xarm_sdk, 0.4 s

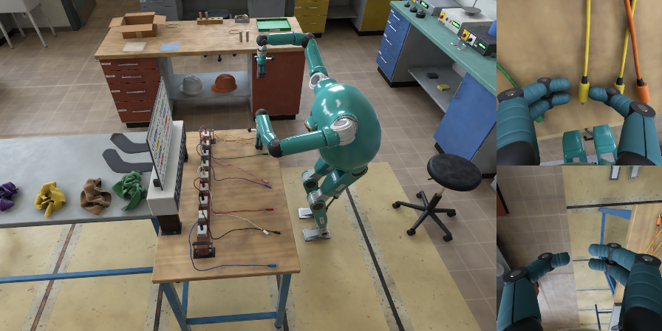R 394 -493 259, 1 0 -100, 1 100 0, 24, tips 0 -21 129, 12 20 130, -12 20 131. L 433 -79 4, 1 -1 -100, -33 -94 0, 24, tips 0 21 129, 12 -21 130, -12 -20 131. Base. Camera 605 1396 1300, -4 -71 -70, -100 7 -1
right.set_servo_cartesian([393.9, -492.9, 258.6, 179.9, 0.6, 179.6])
right.set_gripper_position(165)
right.move_thumb(0.0, -21.4, 129.5)
right.move_index(11.5, 20.3, 130.2)
right.move_middle(-11.5, 20.1, 130.5)
left.set_servo_cartesian([433.4, -79.1, 3.7, 179.8, -0.5, -19.1])
left.set_gripper_position(164)
left.move_thumb(0.0, 21.1, 129.2)
left.move_index(11.5, -20.5, 130.3)
left.move_middle(-11.5, -20.2, 130.8)
base.move(0.0, 0.0, 0.0)

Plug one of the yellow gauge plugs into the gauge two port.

right.set_servo_cartesian([394.1, -492.8, 258.8, 179.9, 0.6, 179.6])
right.set_gripper_position(164)
right.move_thumb(0.0, -22.1, 130.0)
right.move_index(11.5, 20.9, 130.3)
right.move_middle(-11.5, 20.7, 130.6)
left.set_servo_cartesian([434.2, -77.2, -1.6, 179.8, -0.5, -19.6])
left.set_gripper_position(163)
left.move_thumb(0.0, 21.0, 129.3)
left.move_index(11.5, -20.4, 130.4)
left.move_middle(-11.5, -20.1, 130.9)
base.move(0.0, 0.1, 0.0)
